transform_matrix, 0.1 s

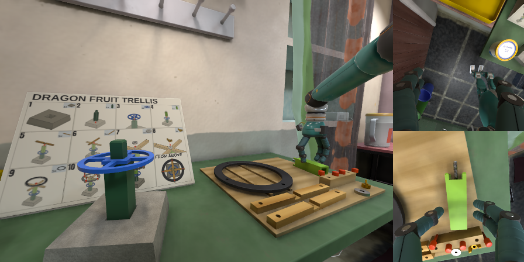R 315 -769 60, 0 0 -100, -51 -86 0, 54, tips 0 -36 145, 12 35 147, -12 35 147. L 443 417 428, 0 0 -100, 0 -100 0, 126, tips 0 75 145, 12 -74 147, -12 -74 147. Base. Head -40 6. Camera 178 -59 229, 76 -64 -10, -64 -76 0
right matrix: 0.861 -0.509 0.004 0.315 -0.509 -0.861 0.000 -0.769 0.003 -0.002 -1.000 0.060; gripper: 0.054; thumb: 0.000 -0.036 0.145; index: 0.012 0.035 0.147; middle: -0.012 0.035 0.147
left matrix: 1.000 0.000 0.000 0.443 0.000 -1.000 -0.001 0.417 0.000 0.001 -1.000 0.428; gripper: 0.126; thumb: 0.000 0.075 0.145; index: 0.012 -0.074 0.147; middle: -0.012 -0.074 0.147
base: 0.000 0.000 0.000
head: -0.700 0.105

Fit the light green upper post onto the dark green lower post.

right matrix: 0.865 -0.502 0.004 0.316 -0.502 -0.865 0.000 -0.770 0.003 -0.002 -1.000 0.046; thumb: 0.000 -0.036 0.146; middle: -0.012 0.036 0.147
left matrix: 1.000 0.000 -0.001 0.443 0.000 -1.000 -0.001 0.417 -0.001 0.001 -1.000 0.428
